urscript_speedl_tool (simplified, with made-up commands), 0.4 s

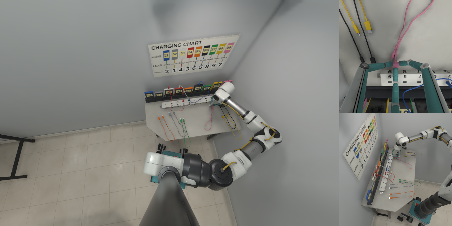R 377 1031 480, -1 100 7, -93 -4 36, 14, tips 0 -13 198, 13 7 199, -10 6 198. Base. Camera 1081, -1 93 36, 100 1 0

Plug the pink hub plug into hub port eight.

speedl(in_tool([-0.017, -0.006, 0.015, 0.04, 0.07, -0.01]), a=5)
rq_move(255)
set_thumb([0.000, 0.000, 0.000])
set_index([-0.002, -0.002, -0.001])
set_middle([-0.003, 0.002, 0.001])
set_base([0.000, 0.000, 0.000])
